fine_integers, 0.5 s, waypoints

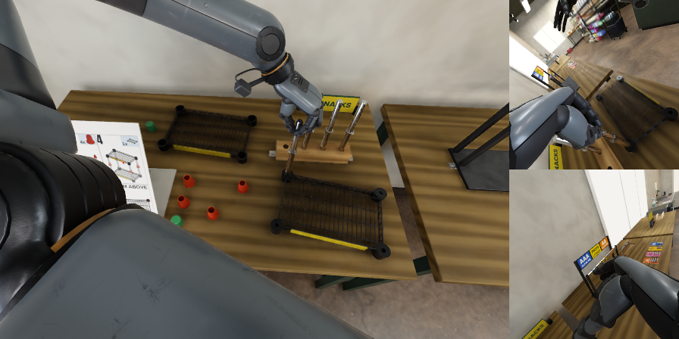R 466 -345 411, 59 61 -53, 72 -70 0, 96, tips 17 -13 122, 29 106 123, 6 107 125, -18 107 121. L 476 116 239, 3 0 -100, -19 98 -1, 1, tips 17 -37 122, 24 -48 122, 6 -60 125, -14 -42 57. Base. Camera 110 33 643, 47 25 -85, 47 -88 0
46556,-34471,41113,-22674,-9645,-12544,9600,1685,-1270,12194,2906,10598,12349,560,10702,12461,-1797,10681,12107,47581,11645,23948,-2894,30961,-76,82,1749,-3700,12243,2363,-4823,12220,560,-6041,12499,-1350,-4231,5668,0,0,0

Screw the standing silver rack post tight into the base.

46621,-34483,41027,-22670,-9687,-12521,9600,1682,-1267,12195,2905,10593,12350,560,10697,12462,-1797,10676,12109,47385,12076,23730,11979,28854,272,0,1918,-5823,11382,2268,-4172,11911,560,-4422,11724,-1336,-4198,5695,-4,0,7
